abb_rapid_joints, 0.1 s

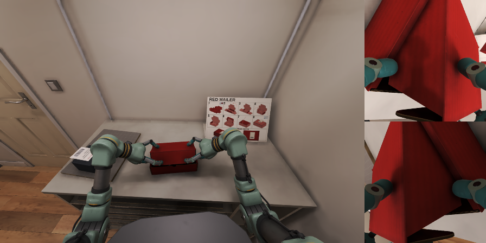R joints 25 11 -6 115 98 -128 -121, 498 -89 116, 31 63 -71, -85 -16 -51, 79, tips 0 -48 147, 38 20 146, -44 26 147. L joints 25 11 -5 114 100 -131 -121, 498 96 116, 30 -64 -71, 85 -16 50, 79, tips 0 48 147, 39 -20 146, -43 -27 147. Torso joints 435. Base. Camera 108 -7 634, 79 -7 -61, -9 -100 0
T_ROB_R: MoveAbsJ [25.3,11.0,-6.2,114.9,97.6,-128.4,-121.3], vmax, fine, tool0;
T_ROB_R: g_MoveTo 79.0;
T_ROB_R: Set_thumb [0.0,-48.3,146.6];
T_ROB_R: Set_index [38.5,19.6,145.8];
T_ROB_R: Set_middle [-43.6,26.3,146.7];
T_ROB_L: MoveAbsJ [25.4,10.8,-4.5,114.4,99.7,-130.6,-121.2], vmax, fine, tool0;
T_ROB_L: g_MoveTo 78.8;
T_ROB_L: Set_thumb [0.0,48.1,146.6];
T_ROB_L: Set_index [38.5,-20.1,145.7];
T_ROB_L: Set_middle [-43.1,-26.7,146.7];
Set_torso [434.9];
Set_base [0.0,0.0,0.0];

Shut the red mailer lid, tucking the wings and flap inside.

T_ROB_R: MoveAbsJ [29.9,11.5,-15.2,114.7,92.8,-134.2,-103.8], vmax, fine, tool0;
T_ROB_R: g_MoveTo 82.4;
T_ROB_R: Set_thumb [0.0,-48.0,146.8];
T_ROB_R: Set_index [42.9,26.2,146.8];
T_ROB_R: Set_middle [-42.8,25.4,147.0];
T_ROB_L: MoveAbsJ [29.6,11.3,-13.5,114.6,94.1,-135.8,-104.6], vmax, fine, tool0;
T_ROB_L: g_MoveTo 82.4;
T_ROB_L: Set_thumb [0.0,47.7,146.4];
T_ROB_L: Set_index [43.0,-25.8,147.3];
T_ROB_L: Set_middle [-42.0,-24.8,146.7];
